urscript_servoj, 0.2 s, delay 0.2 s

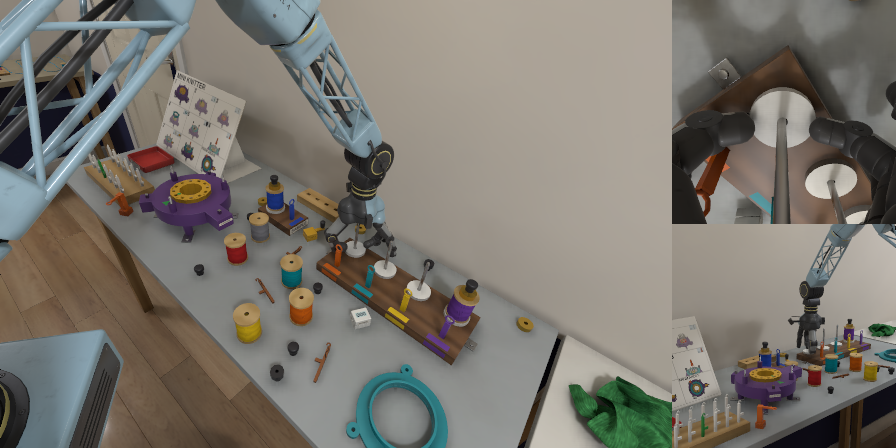R joints 41 50 -16 95 20 37 22, 499 -561 41, 0 -1 -100, 1 -100 1, 44, tips 0 -36 159, 30 95 176, 0 31 161, -30 95 176. Torso joints 513. Base. Camera -113 -321 645, 75 -22 -63, -22 -97 8
servoj([0.7079, 0.8773, -0.2774, 1.6626, 0.3505, 0.6392, 0.3889])
rq_move(181)
set_thumb([0.000, -0.036, 0.159])
set_index([0.030, 0.095, 0.176])
set_middle([0.000, 0.031, 0.161])
set_ring([-0.030, 0.095, 0.176])
set_torso([0.513])
set_base([0.000, 0.000, 0.0000])

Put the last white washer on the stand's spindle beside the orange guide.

servoj([0.7098, 0.8817, -0.2743, 1.6636, 0.3532, 0.6298, 0.3865])
rq_move(206)
set_thumb([0.000, -0.030, 0.156])
set_middle([0.000, 0.022, 0.158])
set_ring([-0.030, 0.094, 0.177])
set_base([0.000, 0.000, 0.0001])
